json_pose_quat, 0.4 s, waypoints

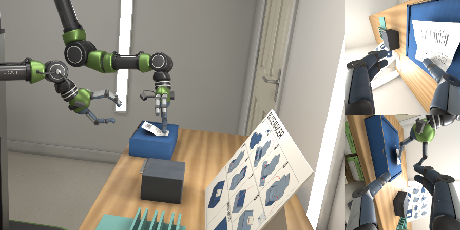R 424 -59 139, 93 25 -26, 27 -1 96, 50, tips 0 -34 146, 12 33 147, -12 33 147. L 592 -34 123, 13 -85 -52, 12 53 -84, 76, tips 0 54 145, 12 -39 147, -12 -39 147. Base. Camera 722 -1307 503, -7 96 -27, 99 10 9
{"right": {"position": [0.424, -0.059, 0.139], "rotation": [0.352, 0.508, 0.611, 0.494], "gripper": 0.050, "thumb": [0.000, -0.034, 0.146], "index": [0.012, 0.033, 0.147], "middle": [-0.012, 0.033, 0.147]}, "left": {"position": [0.592, -0.034, 0.123], "rotation": [0.087, 0.022, 0.870, -0.485], "gripper": 0.076, "thumb": [0.000, 0.054, 0.145], "index": [0.012, -0.039, 0.147], "middle": [-0.012, -0.039, 0.147]}, "base": [0.000, 0.000, 0.000]}

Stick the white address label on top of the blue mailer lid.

{"right": {"position": [0.424, -0.058, 0.139], "rotation": [0.351, 0.509, 0.612, 0.494], "gripper": 0.054, "thumb": [0.000, -0.036, 0.146], "index": [0.012, 0.035, 0.147], "middle": [-0.012, 0.035, 0.146]}, "left": {"position": [0.599, -0.032, 0.109], "gripper": 0.087, "thumb": [0.000, 0.063, 0.144], "index": [0.012, -0.040, 0.147]}, "base": [0.000, 0.000, 0.001]}
